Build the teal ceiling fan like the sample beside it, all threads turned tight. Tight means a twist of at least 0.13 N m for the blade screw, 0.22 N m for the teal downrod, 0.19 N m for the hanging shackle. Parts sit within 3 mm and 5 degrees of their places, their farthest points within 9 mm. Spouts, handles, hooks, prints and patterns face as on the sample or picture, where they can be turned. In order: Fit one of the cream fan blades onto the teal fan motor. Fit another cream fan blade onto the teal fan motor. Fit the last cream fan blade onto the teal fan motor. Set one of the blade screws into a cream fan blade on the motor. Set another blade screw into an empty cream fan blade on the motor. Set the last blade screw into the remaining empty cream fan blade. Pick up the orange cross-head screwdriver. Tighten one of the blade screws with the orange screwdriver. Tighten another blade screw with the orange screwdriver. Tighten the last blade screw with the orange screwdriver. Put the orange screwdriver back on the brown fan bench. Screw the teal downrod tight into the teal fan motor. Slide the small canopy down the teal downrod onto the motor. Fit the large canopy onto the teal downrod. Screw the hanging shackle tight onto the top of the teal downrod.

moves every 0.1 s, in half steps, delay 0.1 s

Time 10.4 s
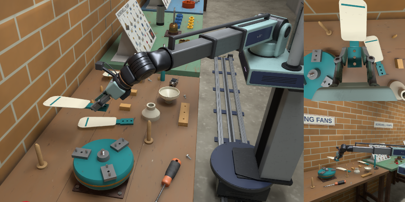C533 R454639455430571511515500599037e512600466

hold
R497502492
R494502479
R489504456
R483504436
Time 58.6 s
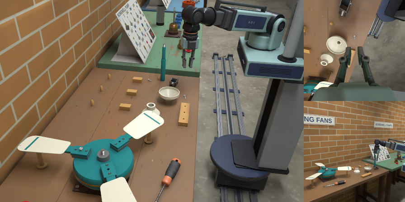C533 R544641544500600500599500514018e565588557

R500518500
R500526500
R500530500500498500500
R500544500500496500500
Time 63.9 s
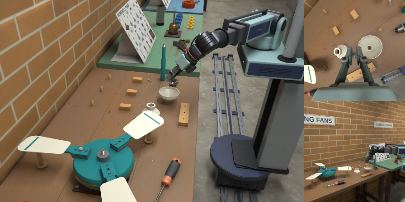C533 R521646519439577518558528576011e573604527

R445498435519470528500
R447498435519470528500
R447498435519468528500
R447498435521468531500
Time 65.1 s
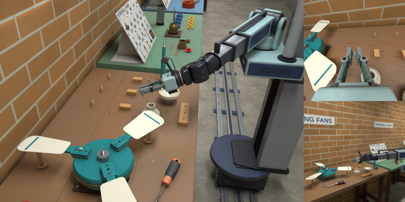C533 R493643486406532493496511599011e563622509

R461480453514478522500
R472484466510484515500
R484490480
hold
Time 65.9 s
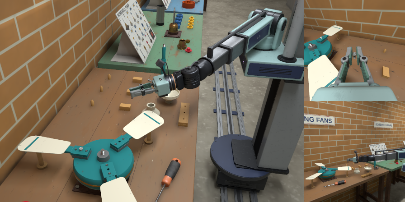C533 R485639476404520480480499598011e557625506

B500520500
B500535501
B501548501
B502556501
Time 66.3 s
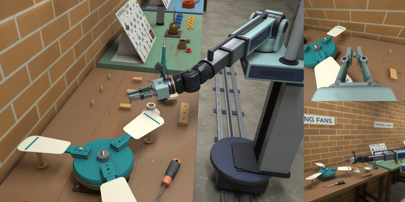C533 R484639466404520480479499598011e556625498

B502559501
B501559501
B501556501
B501548501
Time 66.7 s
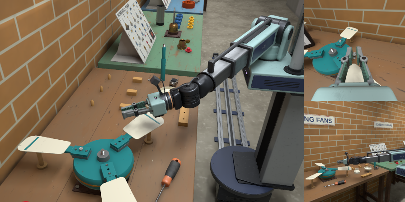C533 R480639440404520480479499598011e552625473

B501537501
B501524501
hold
hold
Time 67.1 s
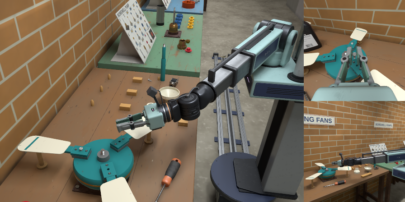C533 R478640424404520480479499598011e549625455

hold
hold
hold
hold
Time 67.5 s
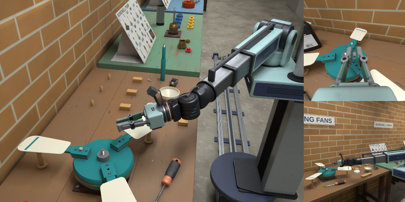C533 R478640425404520480479499598011e549625456

R500508502
R498520502
R495538505
R495552505
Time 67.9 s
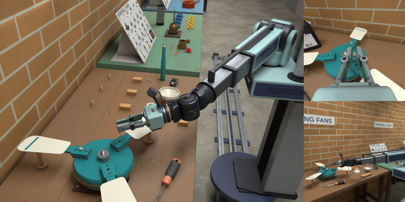C533 R478641426404520480479499598011e549626456

R497550506
R498538504
R500522502
hold
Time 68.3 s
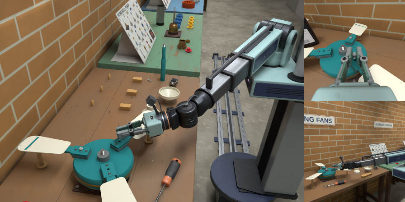C533 R478649426404519480479499598011e549633456

hold
hold
R500504500502502500500
R500506500504502502500
R500510500504500502500
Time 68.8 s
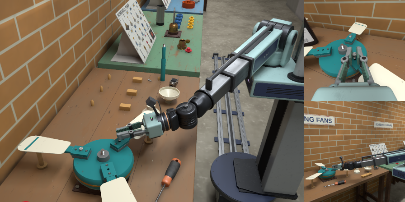C533 R478650426404520480480498598011e549634456

R500512500504500502500
R500512500
R500512500
hold
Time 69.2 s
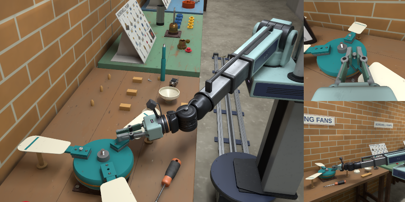C533 R478652426404519481480496598011e549636456

hold
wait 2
R500504500
R500508500
R500512500
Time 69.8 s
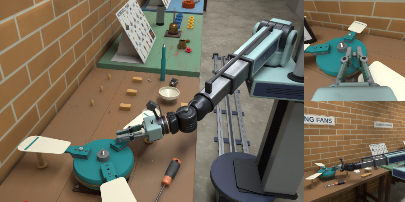C533 R478653426404519481480496598011e549637456

R500512500
hold
R500504500
hold
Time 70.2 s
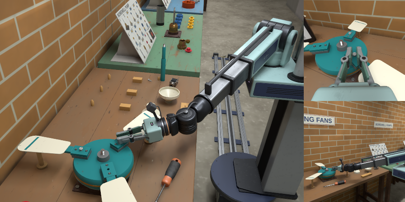C533 R478654426404518481480496598011e549639455

R500504500500500498500
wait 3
R500504500500500498510
R500504500500500498507
hold
hold
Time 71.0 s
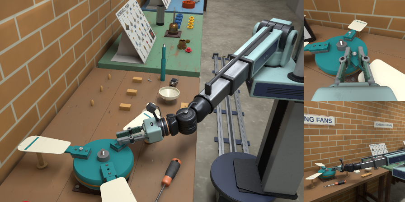C533 R477655426404519481480496598021e549639456

R500498500
R500492500
R500490500
hold
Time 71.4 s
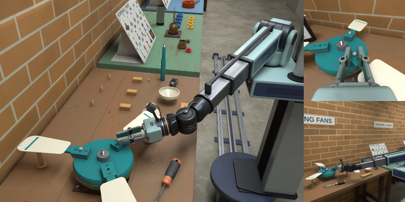C533 R478655426404519481480496598018e549638456

hold
hold
R500490500500500500503
R500476502
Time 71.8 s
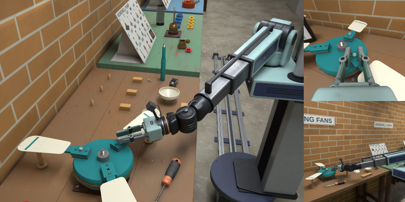C533 R478653426404519481480496598018e549638456

R497456508
R493444521499502496500
R485444553498506488500
R479452584494510481500
